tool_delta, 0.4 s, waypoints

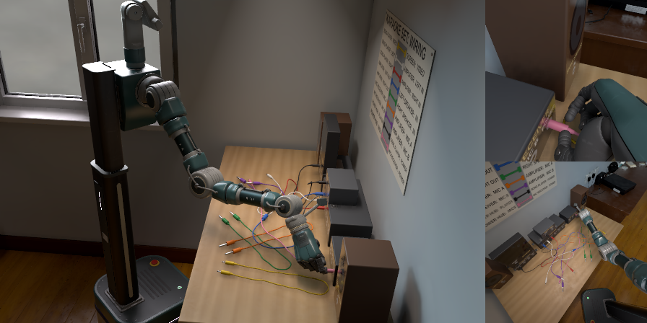R 277 942 1107, 55 83 -3, -6 0 -100, 5, tips 16 33 107, 18 60 108, 6 45 63, -10 44 56, -22 42 50. Base. Camera 1767, 1 46 89, 100 -2 0

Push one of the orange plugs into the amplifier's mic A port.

R483488451527499459508t501495499i499507499m500498511r500497506l500497506 B500500499
